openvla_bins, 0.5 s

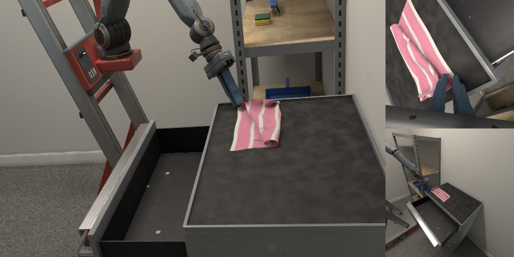R 150 -89 1500, 43 90 -9, -38 27 89, 13. Camera 1570, -14 -89 -43

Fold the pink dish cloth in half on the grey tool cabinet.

121 112 126 125 114 128 50
